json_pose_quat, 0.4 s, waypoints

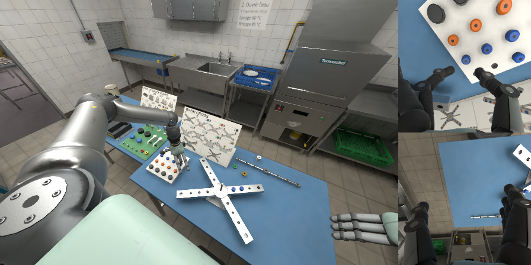R 397 -323 336, 0 0 -100, 0 100 0, 126, tips 0 -75 145, 23 74 147, 0 74 147, -23 74 147. L 486 399 84, -3 -7 -100, 56 82 -7, 35, tips 0 27 145, 23 -102 129, 0 -25 147, -23 -102 130. Base. Head 30 43. Camera 126 42 785, 63 37 -69, 50 -86 0
{"right": {"position": [0.397, -0.323, 0.336], "rotation": [0.001, 0.001, -1.000, 0.001], "gripper": 0.126, "thumb": [0.000, -0.075, 0.145], "index": [0.023, 0.074, 0.147], "middle": [0.000, 0.074, 0.147], "ring": [-0.023, 0.074, 0.147]}, "left": {"position": [0.486, 0.399, 0.084], "rotation": [0.005, -0.295, -0.955, 0.036], "gripper": 0.035, "thumb": [0.000, 0.027, 0.145], "index": [0.023, -0.102, 0.129], "middle": [0.000, -0.025, 0.147], "ring": [-0.023, -0.102, 0.130]}, "base": [0.000, 0.000, 0.000], "head": [0.528, 0.757]}

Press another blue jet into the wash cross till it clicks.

{"right": {"position": [0.397, -0.323, 0.335], "rotation": [0.001, 0.001, -1.000, 0.000]}, "left": {"position": [0.486, 0.398, 0.076], "gripper": 0.032, "thumb": [0.000, 0.025, 0.145], "middle": [0.000, -0.023, 0.147], "ring": [-0.023, -0.102, 0.129]}}
